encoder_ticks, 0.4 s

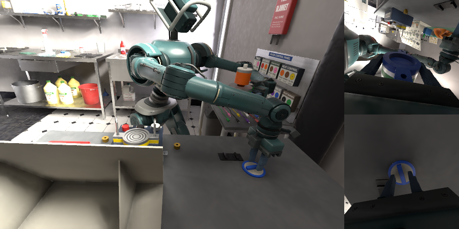R joints 94 23 -107 69 -81 76 -9, 568 -147 852, 0 0 -100, 80 -60 0, 34. L joints 73 49 -82 100 -13 56 88, 401 29 1023, -30 -95 -4, 95 -30 -1, 94. Torso joints 340. Base. Camera 627 -689 1253, -58 68 -45, 75 66 5
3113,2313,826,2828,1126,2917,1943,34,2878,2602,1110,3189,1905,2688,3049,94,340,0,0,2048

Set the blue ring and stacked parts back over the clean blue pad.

3099,2314,823,2826,1120,2905,1932,34,2876,2602,1112,3190,1907,2688,3047,84,340,0,0,2048
